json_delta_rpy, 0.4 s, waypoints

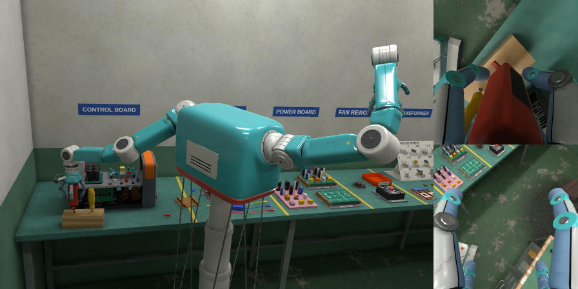R 329 -453 792, 67 9 -74, -31 -87 -38, 126, tips 0 -73 123, 72 0 123, 0 72 123, -72 0 123. L -412 607 168, -1 0 -100, -88 47 0, 58, tips 0 36 123, 35 0 123, 0 -36 123, -36 0 123. Base. Camera -954 -1001 1011, 63 70 -32, 76 -65 8

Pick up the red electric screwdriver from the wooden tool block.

{"right": {"position": {"x": 0.1, "y": -0.1, "z": 0.0}, "middle": {"middle_x": 0.0, "middle_y": -0.1, "middle_z": 0.0}, "ring": {"ring_x": 0.1, "ring_y": 0.0, "ring_z": 0.0}}, "left": {"position": {"x": -0.1, "y": -0.5, "z": -13.5}, "rotation": {"roll": 0.0, "pitch": 0.1, "yaw": 0.0}, "thumb": {"thumb_x": 0.0, "thumb_y": 0.1, "thumb_z": 0.0}, "index": {"index_x": 0.6, "index_y": 0.0, "index_z": -0.3}, "middle": {"middle_x": 0.0, "middle_y": 0.5, "middle_z": -0.1}, "ring": {"ring_x": 0.5, "ring_y": 0.0, "ring_z": 0.0}}, "base": {"forward": 0.1, "left": 0.0, "turn_left": 0.0}}
